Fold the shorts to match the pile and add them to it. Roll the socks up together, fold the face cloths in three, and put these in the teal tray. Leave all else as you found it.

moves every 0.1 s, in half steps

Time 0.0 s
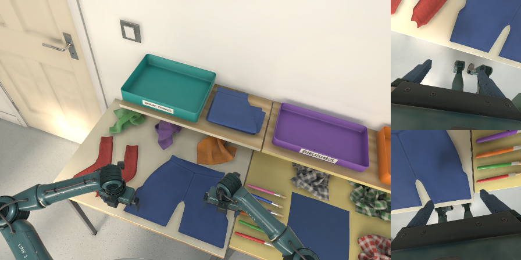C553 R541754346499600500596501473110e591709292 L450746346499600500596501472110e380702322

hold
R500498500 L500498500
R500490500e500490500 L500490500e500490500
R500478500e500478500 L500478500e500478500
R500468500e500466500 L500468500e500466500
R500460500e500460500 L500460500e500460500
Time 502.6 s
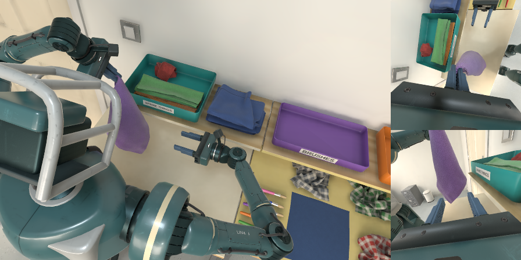C553 R498705392407509535536499593055e565688301 L452648408538587530470543414003e368637408

hold
hold
hold
hold
hold
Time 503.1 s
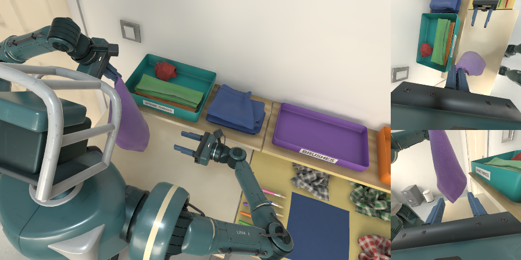C553 R498705392407509535536499593055e565688301 L452648408538587530470543414003e368637408

hold
hold
hold
hold
hold
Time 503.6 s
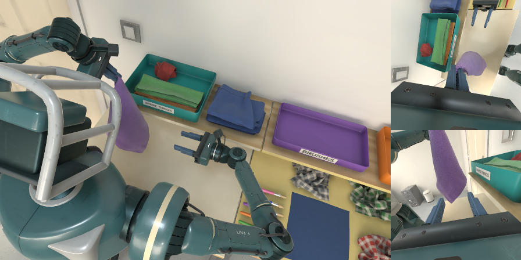C553 R498705392407509535536499593055e565688301 L452648408538587530470543414003e368637408

hold
hold
hold
hold
hold
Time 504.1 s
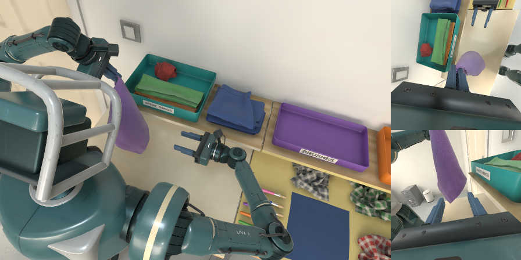C553 R498705392407509535536499593055e565688301 L452648408538587530470543414003e368637408

hold
hold
hold
hold
hold
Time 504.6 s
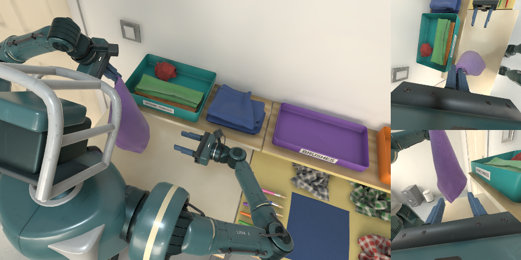C553 R498705392407509535536499593055e565688301 L452648408538587530470543414003e368637408

hold
hold
hold
hold
hold
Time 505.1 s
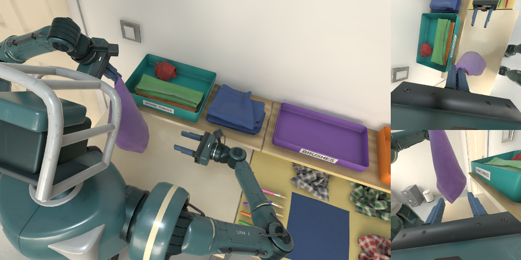C553 R498705392407509535536499593055e565688301 L452648408538587530470543414003e368637408

hold
hold
hold
hold
hold
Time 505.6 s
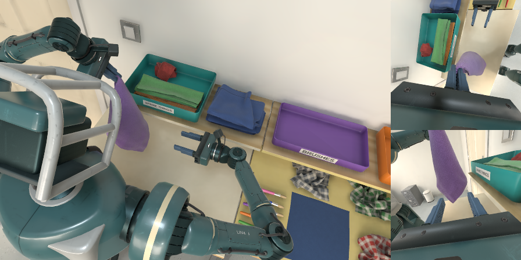C553 R498705392407509535536499593055e565688301 L452648408538587530470543414003e368637408

hold
hold
hold
hold
hold
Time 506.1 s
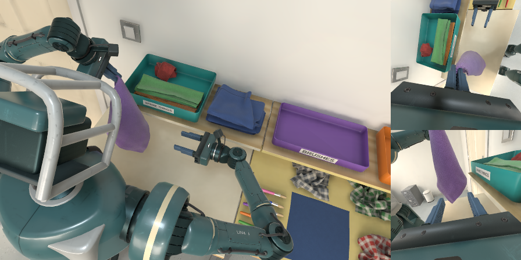C553 R498705392407509535536499593055e565688301 L452648408538587530470543414003e368637408

hold
hold
hold
hold
hold
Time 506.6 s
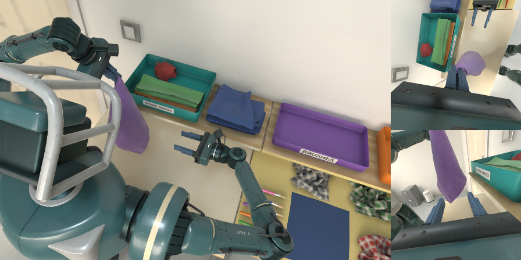C553 R498705392407509535536499593055e565688301 L452648408538587530470543414003e368637408

hold
hold
hold
R497500499 L500500500497494499500
R497500497 L500500500495488497500
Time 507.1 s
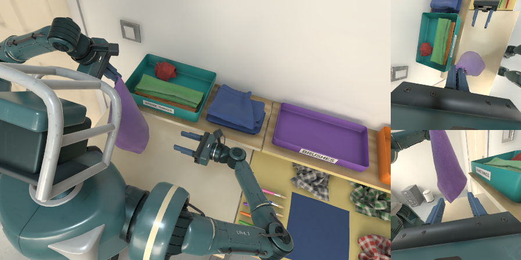C553 R497705392407509535535499593055e565688301 L452648408538588530473542413003e368637408

R496502495498502501500e494510489 L502500499492484494500
R496500495498504501500e493514485 L504500499491480492500
R492500496500506500500e495510485 L502500499491476492500
R492500496502506499500e498506486 L502498499489474491500
R494500494500506500500e496508487 L504498499488472489500
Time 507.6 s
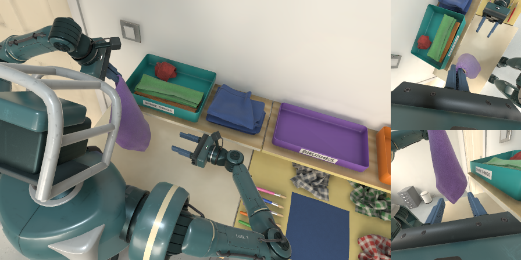C553 R496706391409509539539500592055e564691298 L452648407538588530495535406003e368637408

R494500494501504502500 L504500499488472489500
R494500494500504500500 L504500499489472491500
R492500494500506500500 L502500499487472492500
R494500494500506500500 L502500499489472491500
R494500494500504500500 L502500499489472491500
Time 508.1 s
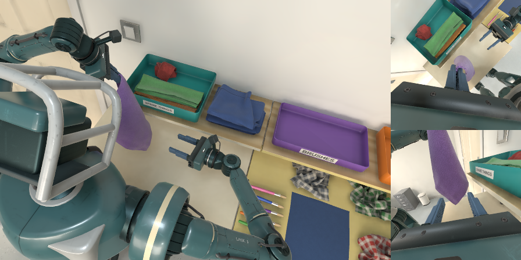C553 R494705389410509544544500590055e564691294 L453648407537588531522524405003e369636408

R494500494500504500500 L504500499488472489500
R492502494500506500500 L504500499488472489500
R492500494500506500500 L502500499489472491500
R494500494500506500500 L502498499489472491500
R494500494500504500500 L504500499486472490500
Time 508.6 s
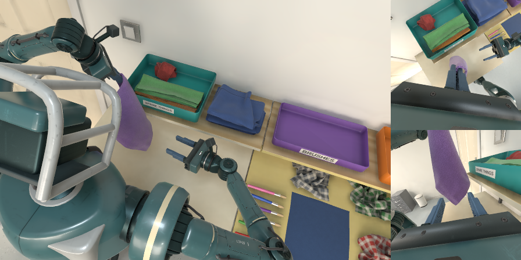C553 R492706388413509548548500588055e564691291 L454648407537588531547510413003e370636408

R494500496500504500500 L504500499488472489500
R494500494500506500500 L502500499489472491500
R494500494500506500500e496504487 L502500499489472491500
R494500494500504500500e494508487 L504500499489472491500
R492500494500504500500e494508487 L504500499489472491500
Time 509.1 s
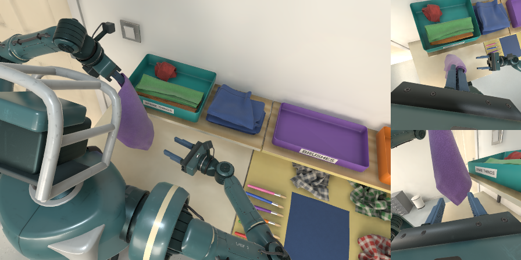C553 R490706386415509552552500586055e563691289 L455648407537588531569497427003e371635408

R492500494500506500500 L504500499489472491500
R494500494500506500500 L502500499488472489500
R494500494500506500500 L502498499488472489500
R494500494 L502498499488472489500
R494500494500504500500 L504500499487472492500
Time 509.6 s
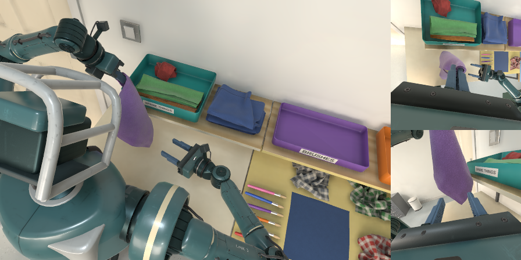C553 R488706385417509556556500583055e563691286 L455648406537588530584483449003e371635408

R494500494500506500500 L504500499487472492500
R492500494500506500500 L504500499489472491500
R492500494500504500500 L502500499489474491500
R494500494500504500500 L502500499491476490500
R496500495500504500500 L502500499491476490500
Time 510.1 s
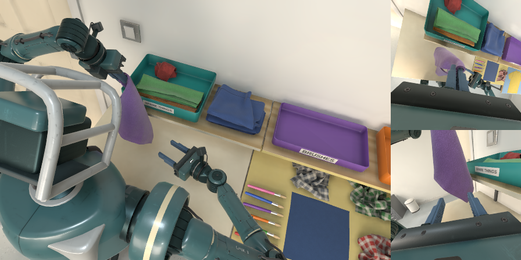C553 R487706383420509560560500580055e562691284 L456648406537588530592471473003e372634409

R497500497500504500500 L502500499492480494500
R497500497 L502500499494486496500
hold
hold
hold
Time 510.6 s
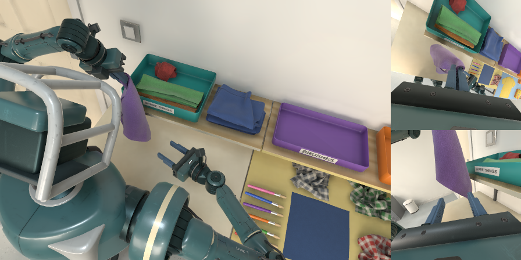C553 R486706382421509561561500579055e562690283 L456648406537588530593468481003e373634409

hold
hold
hold
hold
hold
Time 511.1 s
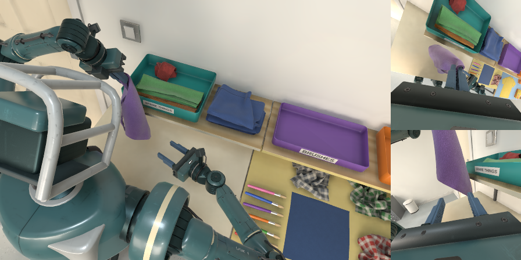C553 R486706382421509561561500579055e562690283 L456648406536588530593468481003e373634409

hold
hold
hold
hold
hold
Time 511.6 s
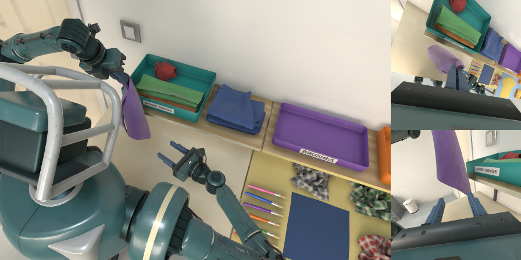C553 R486706382421509561561500579055e562690283 L456648406536588530593468481003e373634409

hold
hold
hold
hold
hold
hold
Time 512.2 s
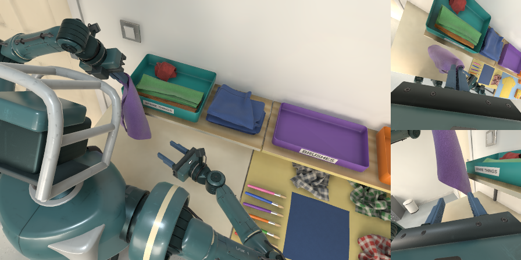C553 R486706382421509561561500579055e562690283 L456648406536588530593468481003e373634409

hold
hold
hold
hold
hold
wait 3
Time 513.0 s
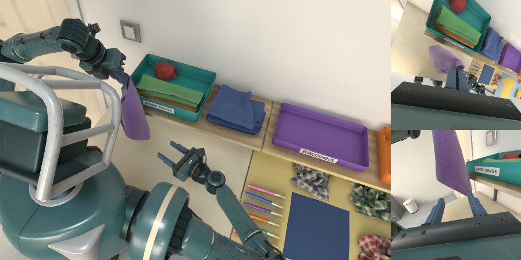C553 R486706382421509561561500579055e562690283 L456648406536588530593468481003e373634409

R494502502503502503500 L503500501498496501500
R489504504507504508500 L503498501498494501500
R485506505510506511500 L504498501500492500500
R483508506513506513497 L506498500502490499500
R480508509513506515500 L509496501500488500500e508482497
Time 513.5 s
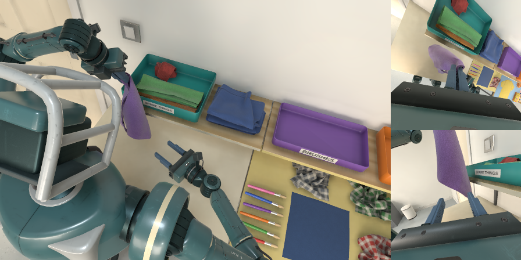C553 R483707384423499564564499577053e555700280 L457648406535588532594468486003e374633409

R478510509516508516500e427572482 L509496501500488500500e504478494
R475510508516508518500e416572481 L509496501500488500500
R475510508516508518500 L506496500500488500500
R475510508516508516500 L509496501500488500500e509484497
R475510508516508516497 L509498501500486500500e507480496
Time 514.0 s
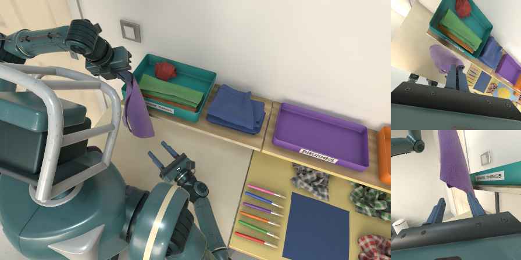C553 R477709386429477567569498572052e535717277 L460647407531588535595468497003e377628408

R477510508516508518500 L509496501499486498500e509482495
R477510508516508518496e410536500 L508496499500488500500
R477510508514508518500e413530505 L508496499500488500500
R477508508514506516500e421524509 L507496502500488500500e509482495
R479508507516506516500e422520511 L507498502500488500500
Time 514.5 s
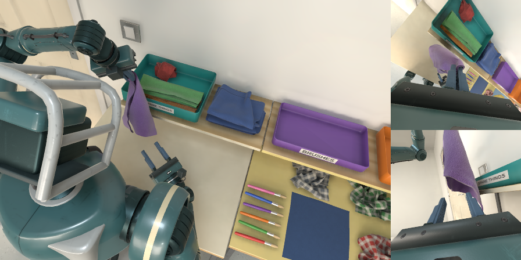C553 R471711388440457567575499567048e512725278 L462646407527588538594468508003e380624407

R481508506513506515500e422514513 L506496500500490500500
R485506505510506511500 L506498500500492500500
R489504504507504508500 L504498501500492500500
R494502502
R498500501503500501500
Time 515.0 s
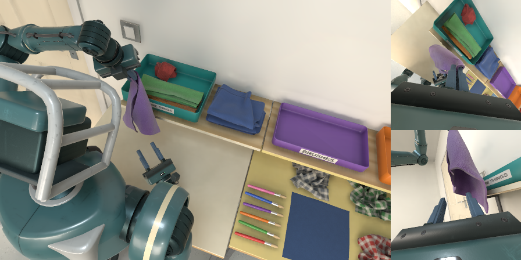C553 R468713389447446565577500563048e499728281 L463646407524588540594468515003e382622406

hold
hold
hold
hold
hold
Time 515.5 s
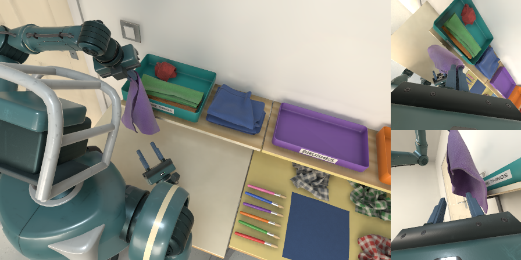C553 R468713389447445565577500563048e499728281 L463646407524588540594468515003e382622406

hold
hold
R497496503497500499500
R494488506494498496500
R491478511492498494500
R488470515491498492500
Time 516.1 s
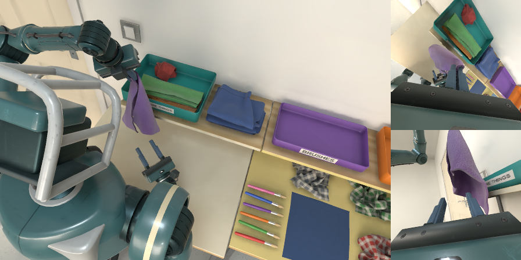C553 R467710391445449566577500564048e501728281 L463646407524588540594468515003e382622406

R487468517491496490500
R487468517491496490497
R483472520491496492500
R478478522494498494500
R475480525494498494500
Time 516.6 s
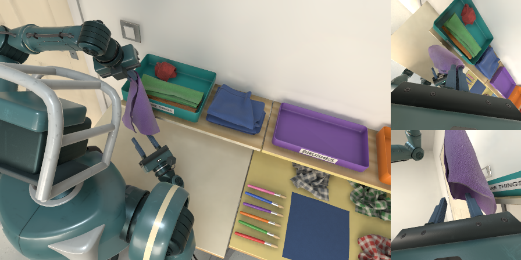C553 R462703396439459568575500566045e508728285 L463646407524588540594468515003e382622406

R475484525494498496500
R480488521497498497500e518500530
R486492515
R494496506499500498500
R498498501
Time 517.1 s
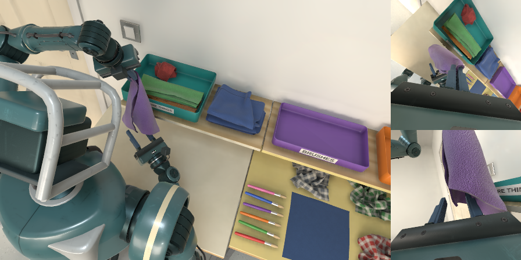C553 R458700401438462568574500567045e512728292 L463646407524588540594468515003e382622406

hold
hold
R501500502500500500492
R501498502500500500485
hold
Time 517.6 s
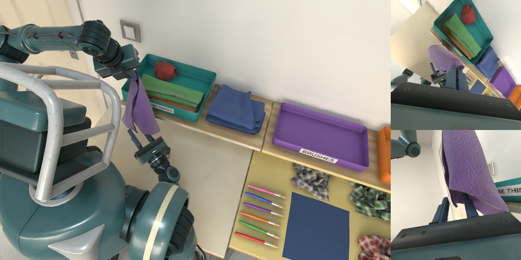C553 R458700401438462568574500567030e512728292 L463646407524588540594468515003e382622406

R499498503500500500489
R499498503
R501498502500500500493
R501498502
R501498502500500500494
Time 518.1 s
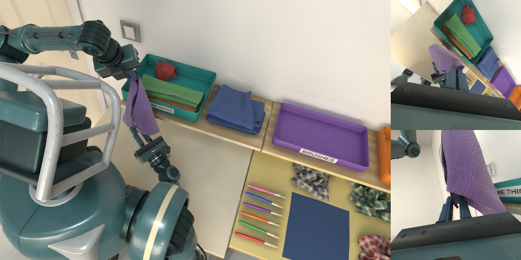C553 R458699402438462568574500567011e512728293 L463646407524588540594468515003e382622406

hold
R498498501500500500495
R499498503
R501498502
hold
hold
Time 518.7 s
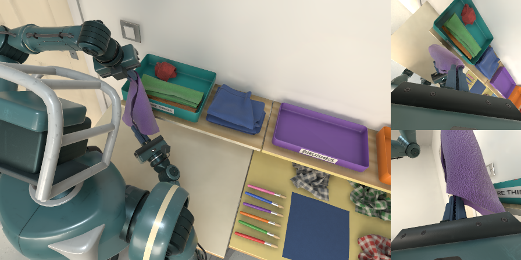C553 R458699402438462568574500567003e512728293 L463646407524588540594468515003e382622406

hold
hold
hold
hold
R499498496499496498500 L499500503499500498500
R497496492496494495500 L499500503496498495500
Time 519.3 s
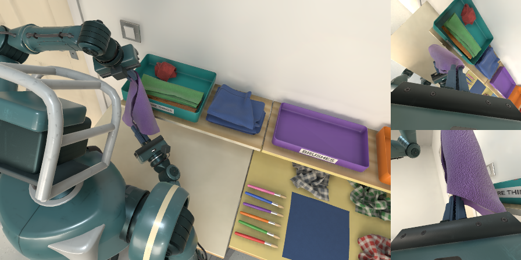C553 R458699402437463568573500568003e513728293 L463646407524588540594468515003e382622406

R494494487495490491500 L499498503495496491500
R492494484494488489500 L497498503493496492500
R494492481494486487500 L496500506492496490500
R494492481493486485500 L496500506492496488500
R494490481494484483500 L496498506492496488500
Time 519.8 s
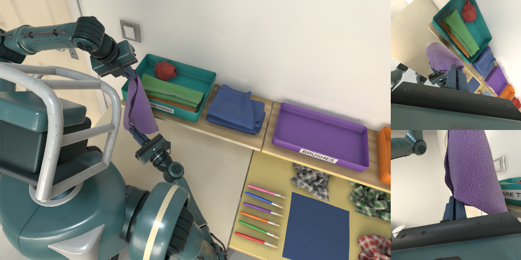C553 R456697397427474563566497575003e529722297 L462646408530588536590461520003e378625407

R496488480494484483500 L496498506490496489500
R498488482492484482500 L496500506490496489500
R501488483492486482500 L494498506492496488500
R503488484494486481500 L493496504492496488500
R503488484494486481500e569422545 L493498504490496489500
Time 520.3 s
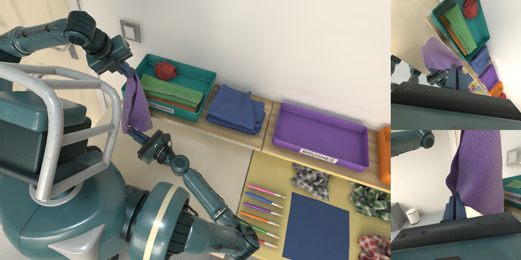C553 R455694393416491553554492584003e550707307 L461645410539587529584454527003e373629407

R505488484494486481500 L493498504490496489500
R510488486493488479500 L491496505492496488500
R514486485493488479500 L491496503492496488500
R519484487493488479500 L491496503492496490500
R523486488493488479500 L491496505491496490500
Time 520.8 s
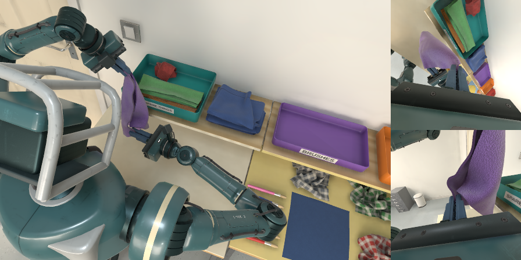C553 R459691389411510544543489590003e564686316 L458644411546585524578448534003e367633407

R528484489495490478500 L491494505490496489500
R530482490498494480500 L489494504492494488500
R532478494499498484500 L488494502492494488500
R534476495499500485500 L488494502492496488500
R537474496501502485500 L489494504490496489500
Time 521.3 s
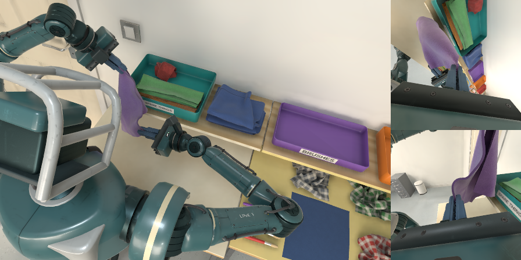C553 R467686386412527540537485592003e570673313 L456643412554582519571443542003e362636406

R540472500501504485500 L489492504490496489500
R539468502502504487500 L489492504492496488500
R537464505504504486500 L489494504492496488500
R538462506503504484500 L489494504492496488500
R536462507503504484500 L489492504490496489500
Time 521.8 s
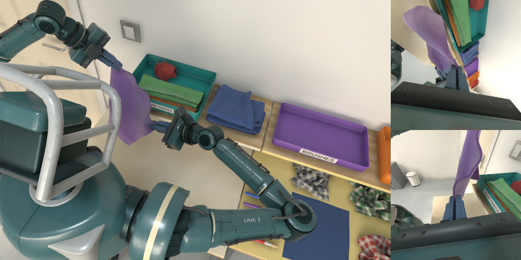C553 R477677387418538544538478590003e573664308 L452641413562577514563440549003e356640404

R535462510503504484500e504466494 L491492505490496489500
R531460511503506482500 L491492505492496488500
R529460511503506482500 L491492505492496488500
R525460513503506482500 L491492505491496490500
R525458513503506482500 L494490506490496489500
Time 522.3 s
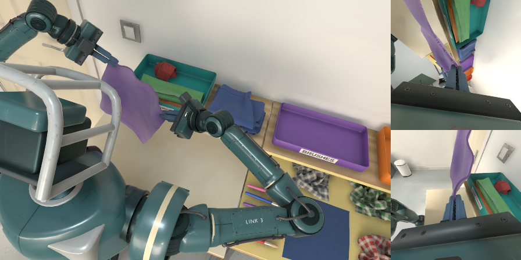C553 R486667390428549548538471588003e573656308 L450639414569571510555438556003e351643402

R523458513504504482500 L496492508492494488500e482502489
R520460515504504482500 L494492508492494488500e484504490
R518460515503506482500 L496492506492496488500
R518460515502508480500 L496492508490496489500
R518460515504508480500 L496492508490496489500
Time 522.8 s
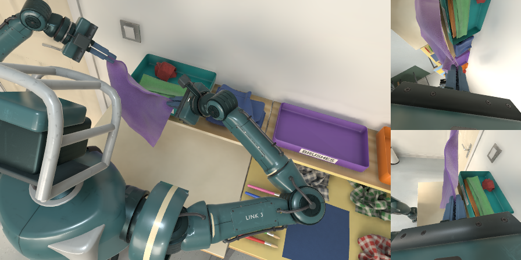C553 R491656393440560553537462585003e573650313 L449637416576565508546438564003e348645400

R517460513504506480500 L498490507492496488500
R515458514504506480500 L498492507492496488500
R514458516504506480500 L499492509492496488500
R514458516504506480500 L499492509490496489500
R514458516503506478500 L499490509490496489500
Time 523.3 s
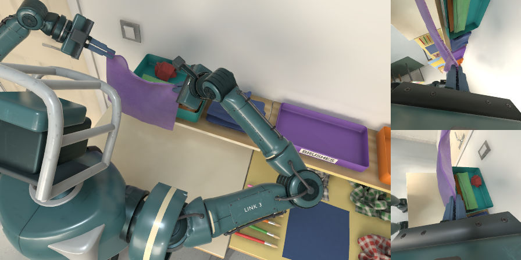C553 R496645398455568558534453582003e570642321 L449635418582557505537439570003e345648399

R512458517503508478500e483458527 L500492506492496490500
R510458518505508477500e481456525 L501492508492494488500
R509460516504506480500e480460523 L500492506492496490500
R507464515503506482500 L500492506492496490500
R506472513503504484500 L500494506493496492500
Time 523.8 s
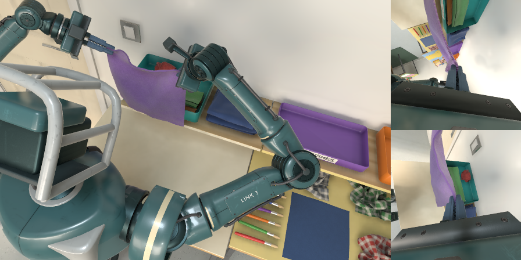C553 R499635402472573562529445578003e565631328 L449632420587549505529442576003e344650398

R503480509503504489500 L499496504
R502488506502502493500 L501498502497500497500
L502498499499500498500
L500500500
L500500500
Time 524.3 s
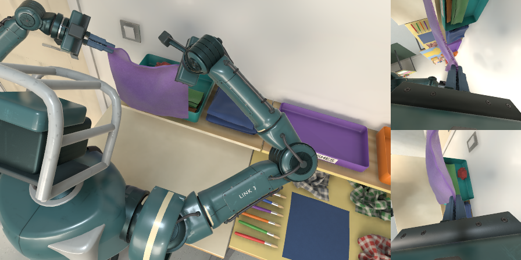C553 R499632403477574563526442577003e563628330 L449632420588547505526442577003e343651398

hold
hold
hold
hold
hold
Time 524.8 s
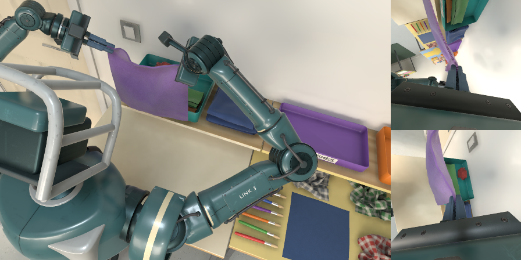C553 R499632403477574563526442577003e563628330 L449632420588547505526442577003e343651398

hold
hold
hold
hold
hold
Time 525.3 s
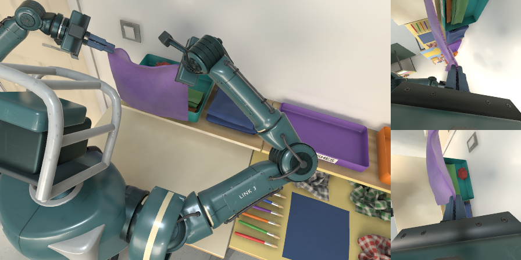C553 R499632403477574563526443577003e563629330 L449632420588547505526442577003e343651398

hold
hold
hold
hold
hold
